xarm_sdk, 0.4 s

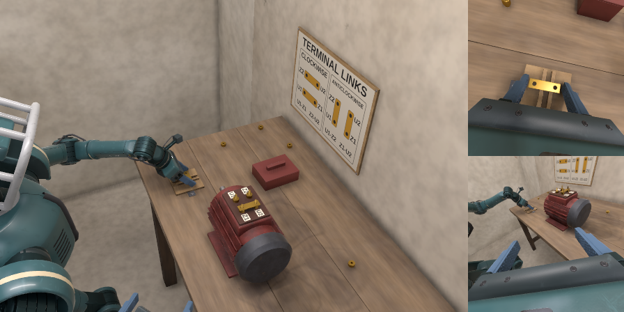R 297 -291 229, 57 75 -34, 81 -58 7, 110. L 538 272 24, 62 0 -79, -1 -100 -1, 67. Base. Camera 225 -825 1074, 31 70 -65, 92 -40 0
right.set_servo_cartesian([297.0, -290.5, 229.3, 167.7, -69.6, 66.1])
right.set_gripper_position(850)
left.set_servo_cartesian([538.0, 271.9, 24.0, -179.2, -38.1, -0.9])
left.set_gripper_position(517)
base.move(0.0, 0.0, 0.0)

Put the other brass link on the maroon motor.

right.set_servo_cartesian([297.1, -290.5, 229.2, 167.7, -69.6, 66.1])
left.set_servo_cartesian([538.6, 273.1, 24.1, -179.2, -37.9, -0.8])
left.set_gripper_position(378)
base.move(-0.3, 0.2, 0.0)
